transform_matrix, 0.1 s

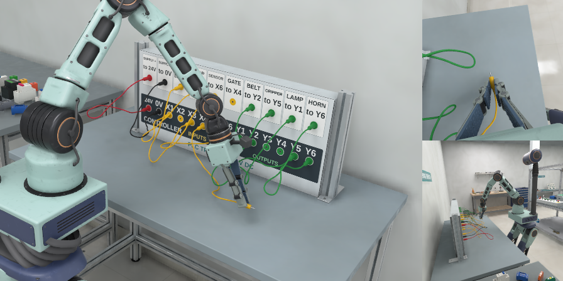R 387 -337 79, 6 -41 -91, -99 -15 0, 11. Base. Camera -715 -863 796, 79 46 -41, 52 -85 6
matrix: 0.136 -0.989 0.062 0.387 -0.898 -0.150 -0.413 -0.337 0.418 0.000 -0.909 0.079; gripper: 0.011
base: 0.000 0.000 0.000

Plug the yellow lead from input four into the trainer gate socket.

matrix: 0.287 -0.950 0.120 0.381 -0.879 -0.311 -0.363 -0.316 0.382 -0.001 -0.924 0.089; gripper: 0.000
